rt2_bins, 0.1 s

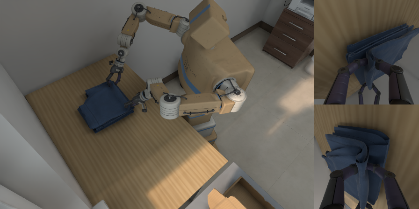R 516 -247 67, 44 27 -86, -83 -25 -51, 2, tips 0 -17 144, 0 2 140. L 458 -50 67, 57 -28 -77, 82 25 51, 2, tips 0 17 145, 0 -2 140. Base. Camera 592 740 1157, -23 -55 -80, -95 32 4

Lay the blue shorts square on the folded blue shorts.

0 128 128 128 128 128 128 255 128 128 128 128 128 128 128 128 128 128 128 128 255 128 128 128 128 128 128 128 128 128
